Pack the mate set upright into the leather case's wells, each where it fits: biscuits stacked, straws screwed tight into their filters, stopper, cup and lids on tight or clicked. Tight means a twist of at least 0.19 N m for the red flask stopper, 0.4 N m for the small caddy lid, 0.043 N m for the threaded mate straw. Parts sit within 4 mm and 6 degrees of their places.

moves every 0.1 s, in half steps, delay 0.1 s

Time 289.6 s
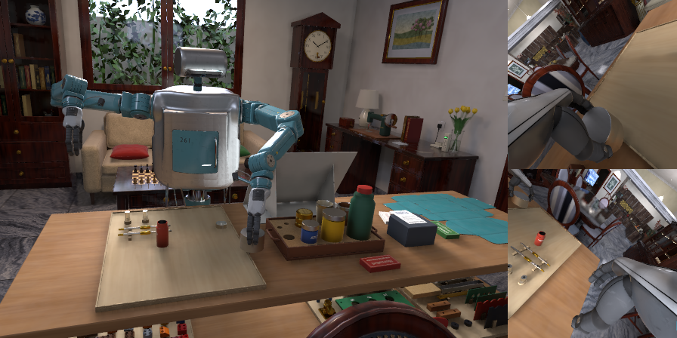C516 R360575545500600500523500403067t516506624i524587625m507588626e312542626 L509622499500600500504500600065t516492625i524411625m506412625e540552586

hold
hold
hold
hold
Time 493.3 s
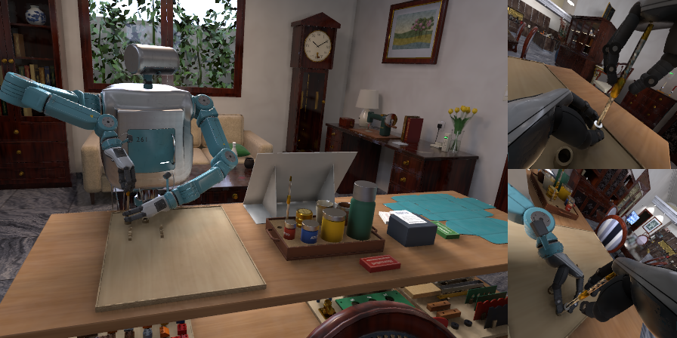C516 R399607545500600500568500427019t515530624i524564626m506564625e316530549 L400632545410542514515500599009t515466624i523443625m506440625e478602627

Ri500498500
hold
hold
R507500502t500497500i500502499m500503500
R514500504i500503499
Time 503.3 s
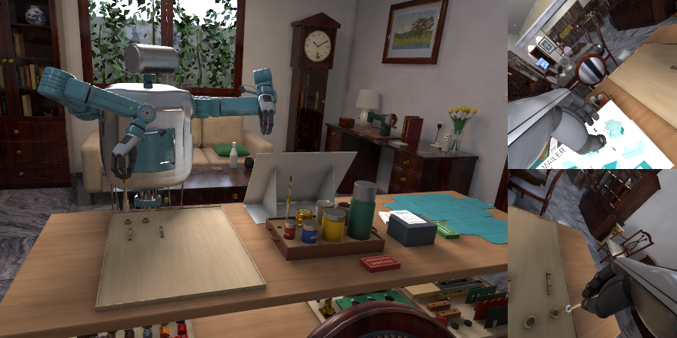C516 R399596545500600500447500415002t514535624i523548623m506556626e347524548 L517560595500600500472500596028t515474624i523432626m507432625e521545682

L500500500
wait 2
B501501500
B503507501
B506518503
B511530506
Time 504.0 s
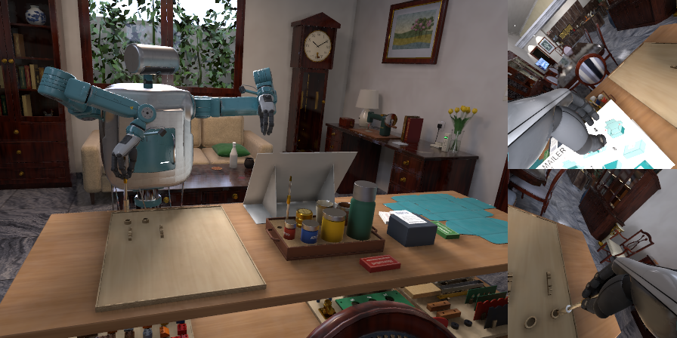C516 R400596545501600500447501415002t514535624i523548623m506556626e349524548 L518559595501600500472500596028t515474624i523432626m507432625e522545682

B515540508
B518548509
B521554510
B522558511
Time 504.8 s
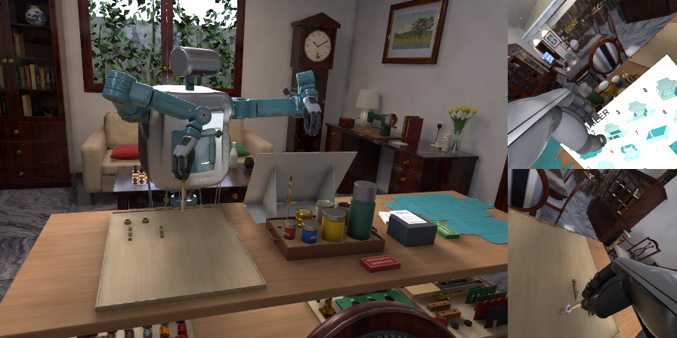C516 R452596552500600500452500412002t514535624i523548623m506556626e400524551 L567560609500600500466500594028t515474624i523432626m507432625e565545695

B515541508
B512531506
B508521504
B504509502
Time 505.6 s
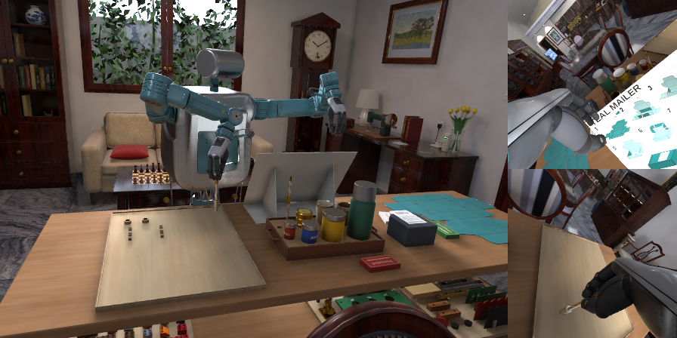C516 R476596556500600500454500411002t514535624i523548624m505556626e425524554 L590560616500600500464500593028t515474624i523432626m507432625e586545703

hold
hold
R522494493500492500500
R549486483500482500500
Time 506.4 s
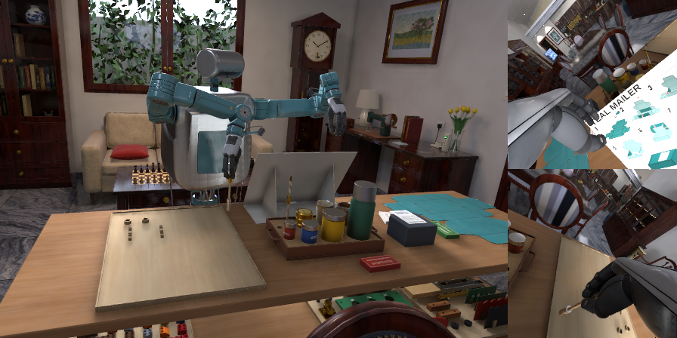C516 R492592551500600501473501404002t514535624i523548624m505556626e431524556 L590560616500600500464500593028t515474624i523432626m507432625e586545703

R618480461500444500500e548504518
R617486462499446498500
R607498466499450498500i500498499
R593506470499454498500
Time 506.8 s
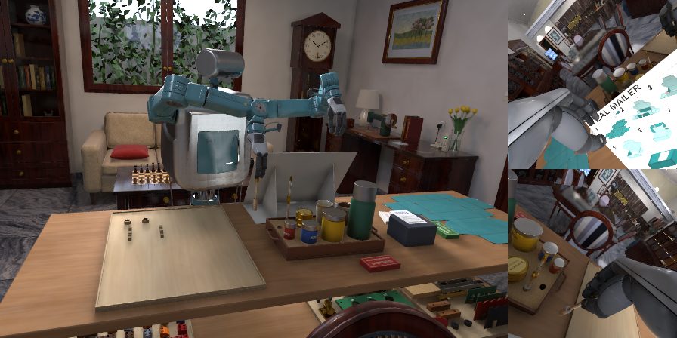C516 R516588543498600501512501401002t514535624i523548624m505556626e442526559 L590560616500600500464500593028t515474624i523432626m507432625e586545703

R575520475499462498500
R559532480499470498500
R535540488499480498500
R517540496
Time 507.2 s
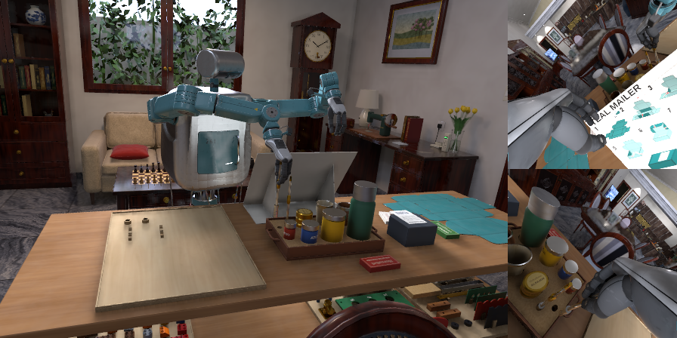C516 R532592538498600501538502408001t514535624i523547623m505556626e450533562 L590560616500600500464500593028t515474624i523432626m507432625e586545702

R504526499
hold
R500502500
hold
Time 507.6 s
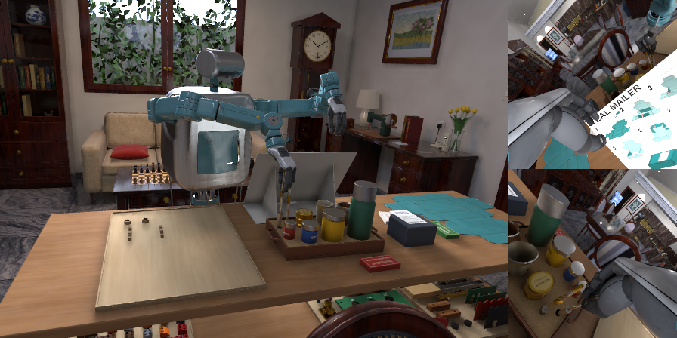C516 R534597538498600500542501409001t514535624i523547623m505556626e452537562 L590560616500600500464500593028t515474624i523432626m507432625e586545702

hold
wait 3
R497500499
hold
hold
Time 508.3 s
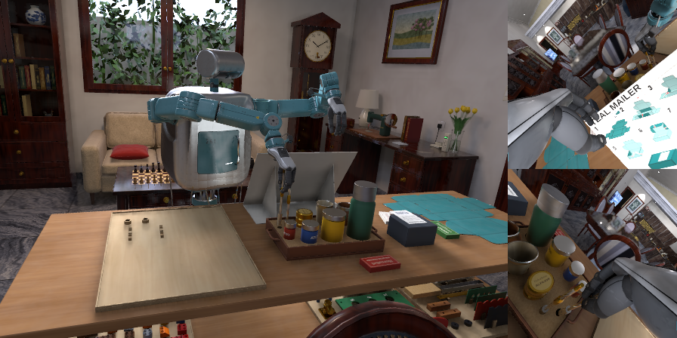C516 R534598538498600500542501409001t514535624i523547623m505556626e451537562 L590560616500600500464500593028t515474624i523432626m507432625e586545703

hold
hold
R501502502501500494500e493496497
R501504502502500492500e489494495
R498504501
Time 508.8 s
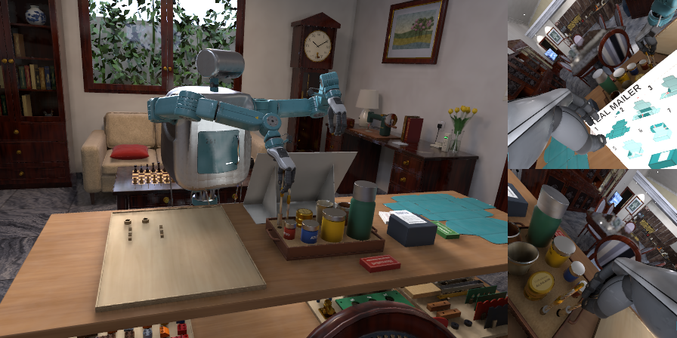C516 R534598538501600501542500409001t514535624i523547623m505556626e451537561 L590560616500600500464500593028t515474624i523432626m507432625e586545703

hold
hold
hold
hold
R501508502499500498500t497512496m500487493
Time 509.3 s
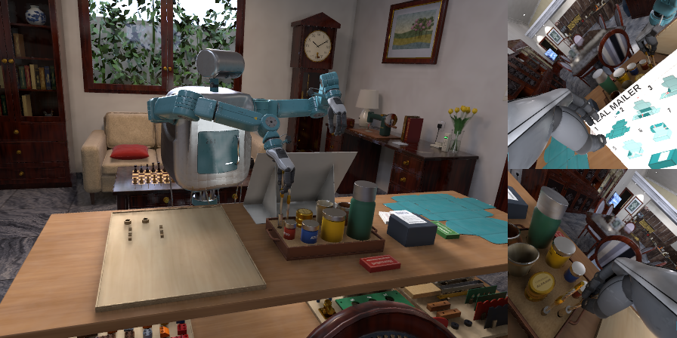C516 R534598538502600501542500409001t514535624i523547623m505556626e450536561 L590560616500600500464500593028t515474624i523432626m507432625e586545703

R503516501i499499500
R501518502
R500514500t497513496
hold
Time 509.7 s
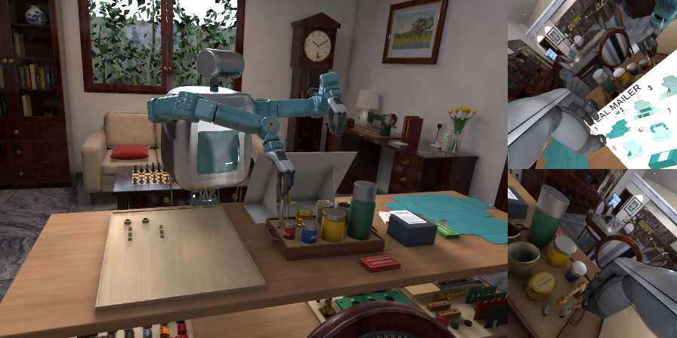C516 R534600538503600500542499409001t514535624i522547623m506556625e450537561 L590560616500600500464500593028t515474624i523432626m507432625e586545703

R500512500
hold
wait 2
R500504500
R500498500
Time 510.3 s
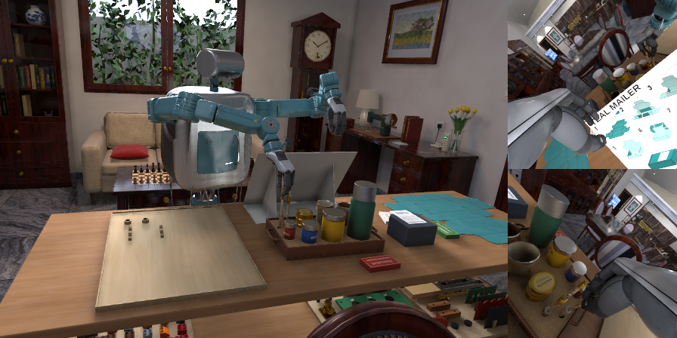C516 R534600538503600500542499409001t514535624i522546623m506556625e450538561 L590560616500600500464500593028t515474624i523432626m507432625e586545703

R502492499
R502488499
hold
R500494500
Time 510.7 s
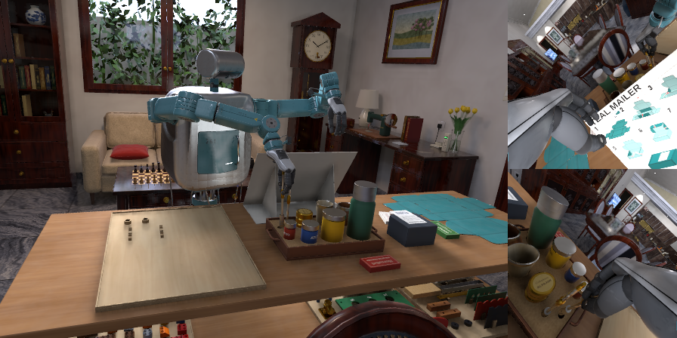C516 R535599538503600500542499409001t514535624i522547623m506556625e450537561 L590560616500600500464500593028t515474624i523432626m507432625e586545703

hold
hold
hold
R500508500501500502500
R498514501
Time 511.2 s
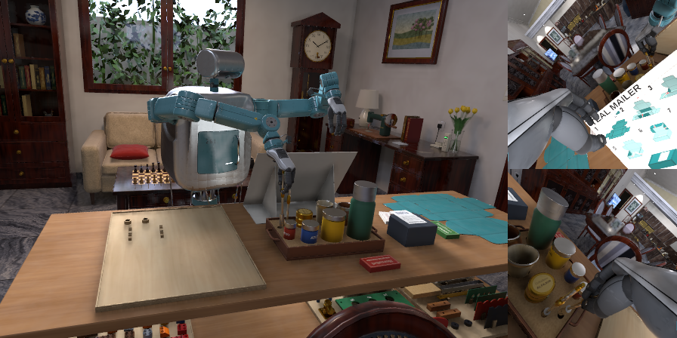C516 R535598538503600500542499409001t514535624i522547623m506556625e450537561 L590560616500600500464500593028t515474624i523432626m507432625e586545703

R498516501501500502500
R500512500
R500510500
hold
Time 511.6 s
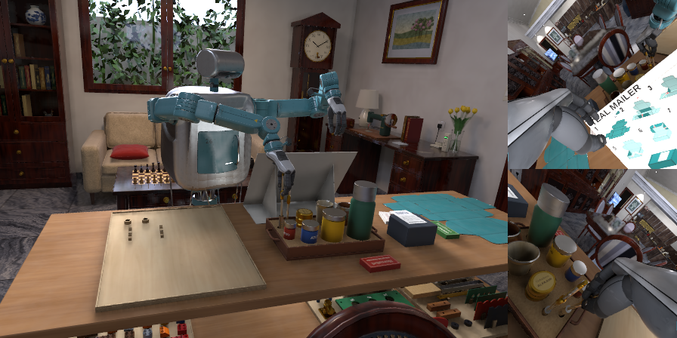C516 R534600538502600501542500409001t514535624i522546623m506556625e451538561 L590560616500600500464500593028t515474624i523432626m507432625e586545703

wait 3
R500498500
R502488499
R502488499
hold
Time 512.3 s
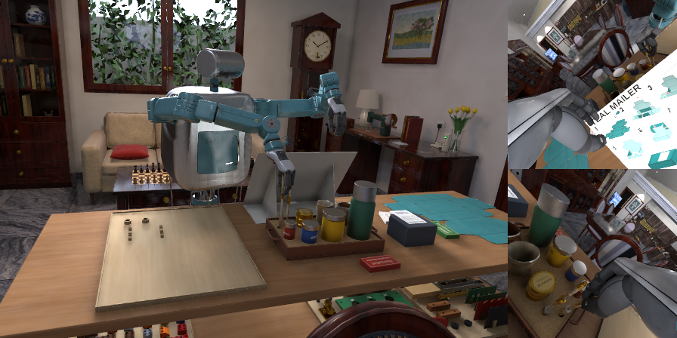C516 R534599537502600501542500409001t514535624i522547623m506556625e451538561 L590560616500600500464500593028t515474624i523432626m507432625e586545703

R500498500
Rt499513495
hold
hold
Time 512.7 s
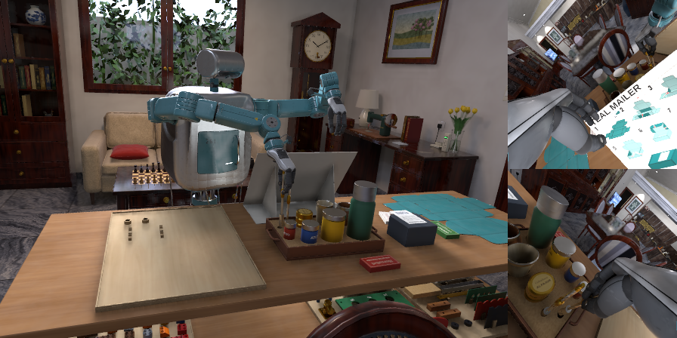C516 R535599537502600501542500409001t514535624i522547623m506556625e451537561 L590560616500600500464500593028t515474624i523432626m507432625e586545703

hold
hold
R501506502498500504500
R501512504497500507500
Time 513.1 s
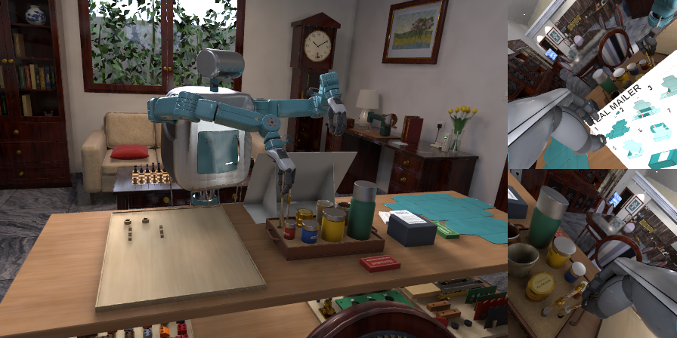C516 R535599537502600501542500409001t514535624i522547623m506556625e451537561 L590560616500600500464500593028t515474624i523432626m507432625e586545703

R501516504
R500514500499500503500
R500510500
hold
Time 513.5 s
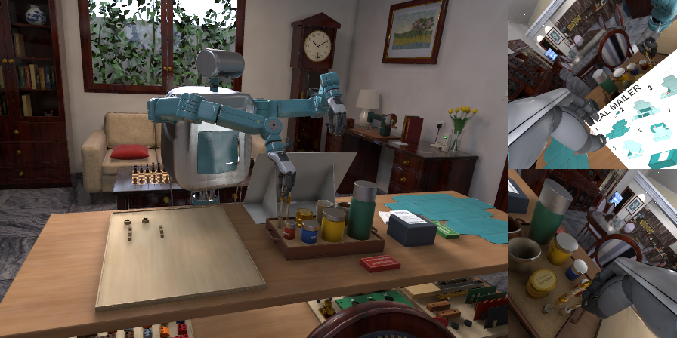C516 R535601538498600500542501409001t514535624i522547623m506556625e452539562 L590560616500600500464500593028t515474624i523432626m507432625e586545703

hold
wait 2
R500510500
R502520499
R503526501
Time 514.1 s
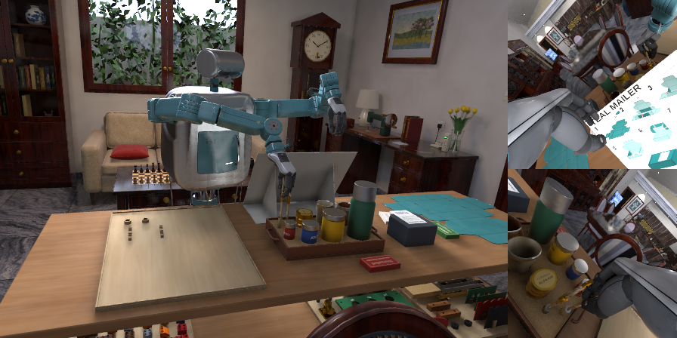C516 R535602538498600500542500409001t514535624i522547623m506556625e453539562 L590560616500600500464500593028t515474624i523432626m507432625e586545703

R503522501498500501500e506504505
R500514500
hold
hold
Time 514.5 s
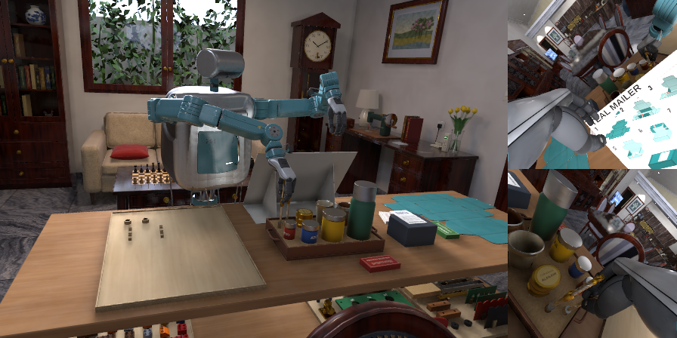C516 R535607538498600499542500409001t514535624i522547623m506556625e454541563 L590560616500600500464500593028t515474624i523432626m507432625e586545703

hold
hold
Rt499507499m500493497
Rt499500500m500499500
Rt500499500i500501500m500501500
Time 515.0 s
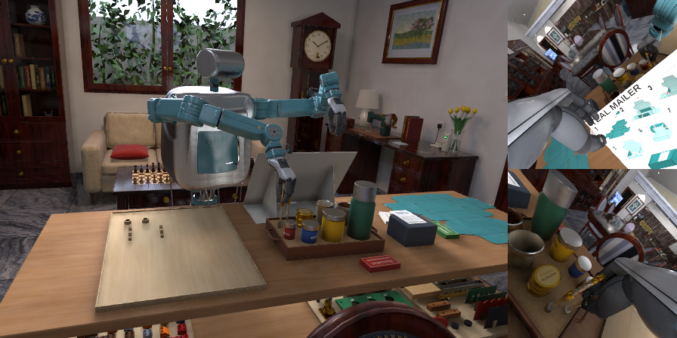C516 R535607538498600499542500409002t514534624i522546623m506556625e454541563 L590560616500600500464500593028t515474624i523432626m507432625e586545703

Rt500499499i500502500m500501499
Rt500499499i500503500m500502499
Rt500498500i500504501m500502500
Rt501492500i501516502m500510500
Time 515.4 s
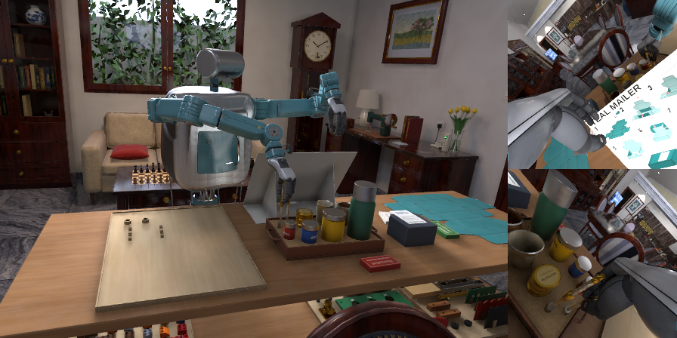C516 R535607538498600499542500409006t514532624i522548623m506558625e454541563 L590560616500600500464500593028t515474624i523432626m507432625e586545703

Ri501516502m500509500
Rt501496500i501513501m500506500
hold
hold
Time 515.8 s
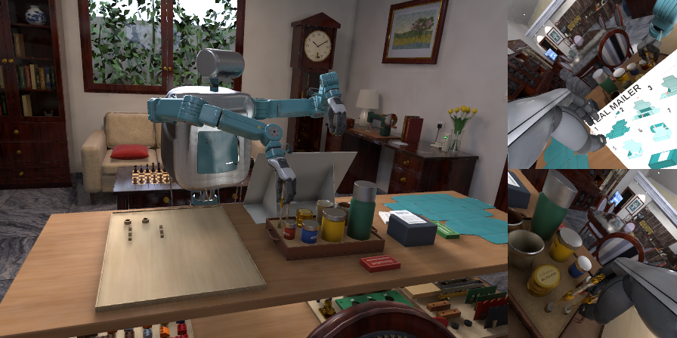C516 R535607538498600499542500409025t515526624i523564625m506567625e454541563 L590560616500600500464500593028t515474624i523432626m507432625e586545703

hold
Ri501501501
hold
Ri500501500
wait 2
R500476500
R500450500
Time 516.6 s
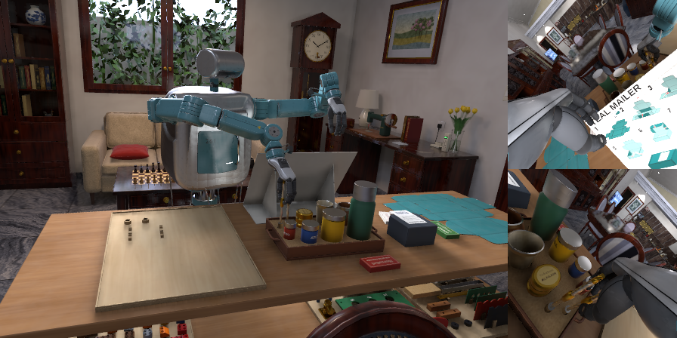C516 R535607538498600499542500409027t515526624i523567625m506567625e454541563 L590560616500600500464500593028t515474624i523432626m507432625e586545703

R500424500
R500414500
R497408499
R486412497e481452501
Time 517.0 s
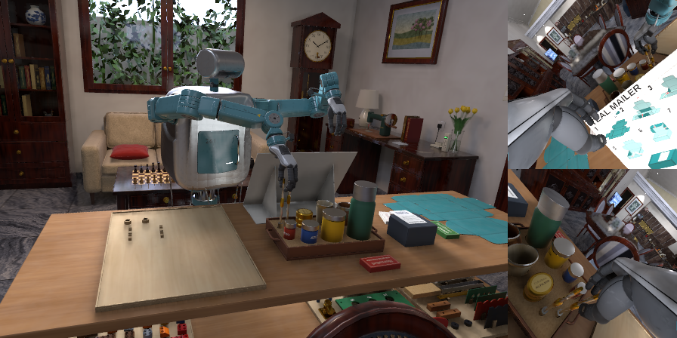C516 R535593538498600499542500409027t515526624i523568625m506567625e452534563 L590560616500600500464500593028t515474624i523432626m507432625e586545703

R451424492500496500500e448448484
R414440488500492500500e407452466
R388460482502490499500e380466458
R377476479502490499500e370480462
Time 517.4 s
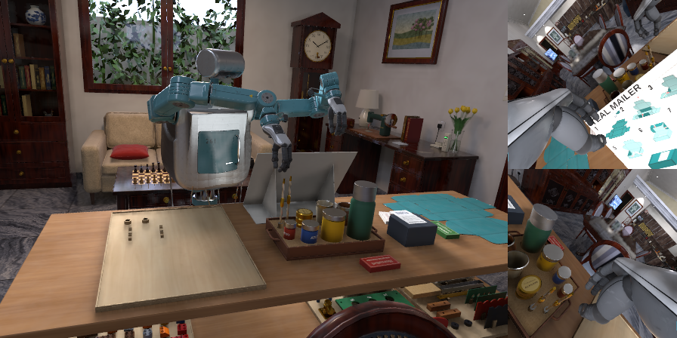C516 R526577537498600499545500411027t515526624i523568625m506567625e442524560 L590560616500600500464500593028t515474624i523432626m507432625e586545703

R374488482503490501500e366494470
R372494483501490502500e367500482
R371500481501490502500e366508492
R373506480503490501500e367520501
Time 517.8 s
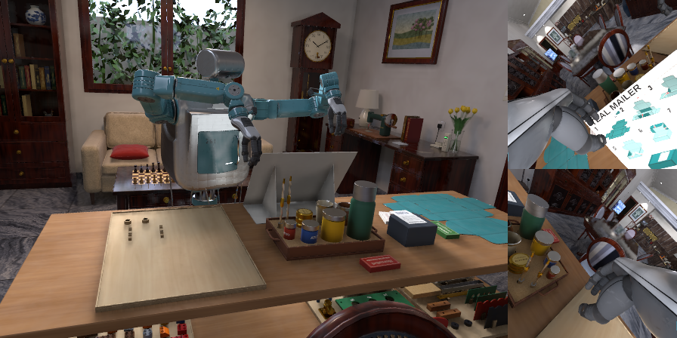C516 R500573533499600499551499414027t515526624i523568625m506567625e414522553 L590560616500600500464500593028t515474624i523432626m507432625e586545703

R373510480503488501500e365528512
R374514482503488501500e368536522
R374516482501490502500e374542532
R377522482500490500500e381548542
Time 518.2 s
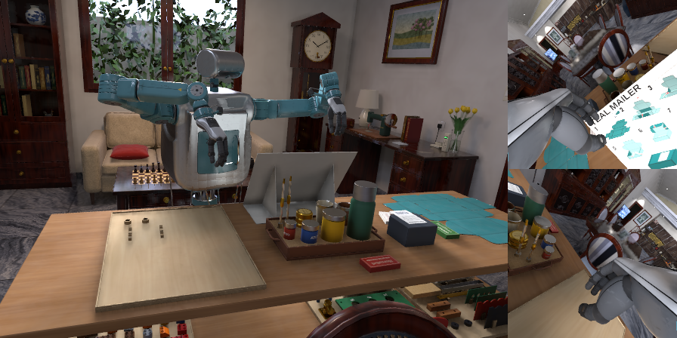C516 R474575528500600499558500418027t515526624i523568625m506567625e386527555 L590560616500600500464500593028t515474624i523432626m507432625e586545703

R381528482500490500500e393552549
R387530483503490501500e408550553
R402538487503492501500
R422542488500494500500
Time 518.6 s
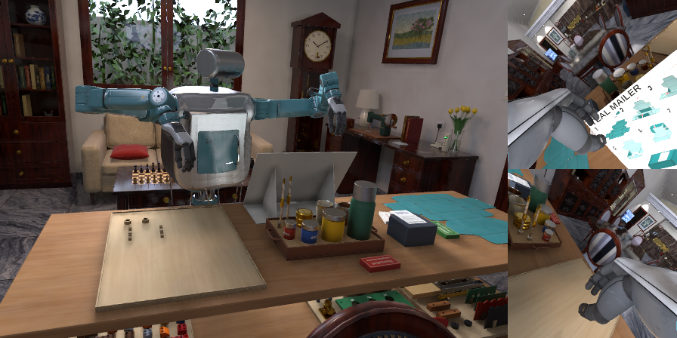C516 R449580525500600500564500423027t515526624i523568625m506567625e363538565 L590560616500600500464500593028t515474624i523432626m507432625e586545703

R446542491
R468540495501498502500
R486526497
hold
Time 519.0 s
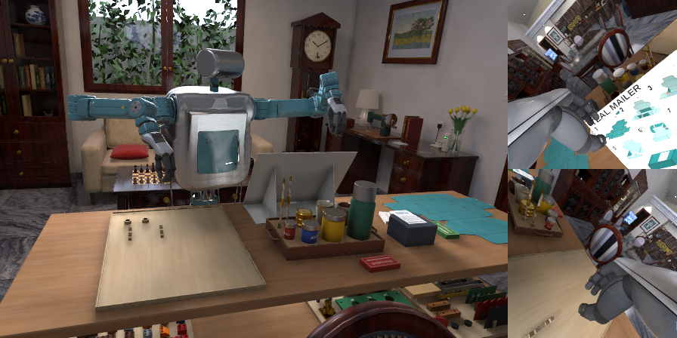C516 R437589523500600500566500425027t515526624i523568625m506567625e354545572 L590560616500600500464500593028t515474624i523432626m507432625e586545703

hold
hold
hold
hold
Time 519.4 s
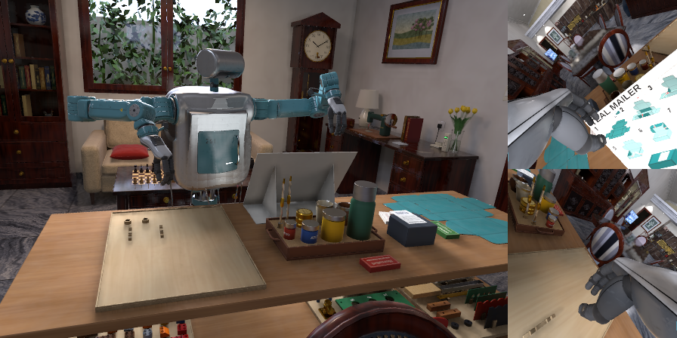C516 R436590523500600500566500425027t515526624i523568625m506567625e354545572 L590560616500600500464500593028t515474624i523432626m507432625e586545703

hold
hold
hold
hold
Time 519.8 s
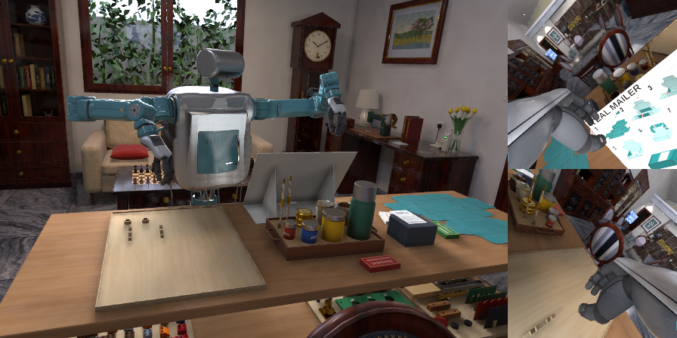C516 R436590523500600500566500425027t515526624i523568625m506567625e354545572 L590560616500600500464500593028t515474624i523432626m507432625e586545703

done
